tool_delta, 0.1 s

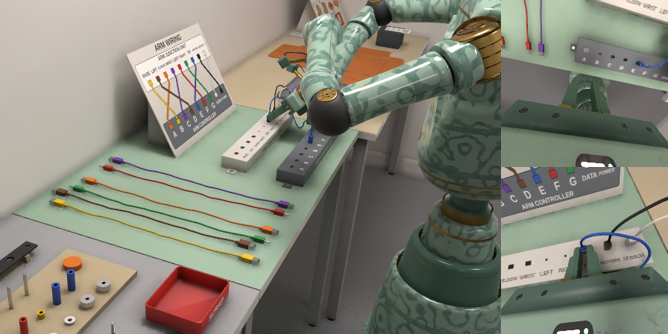R 116 671 1673, -67 69 27, 37 -1 93, 11. L 195 550 1375, 1 100 0, 37 0 93, 23. Base. Camera 729, 3 45 89, 100 -7 0

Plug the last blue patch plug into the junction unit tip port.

R499500501500500500514 L500500500 B500500500
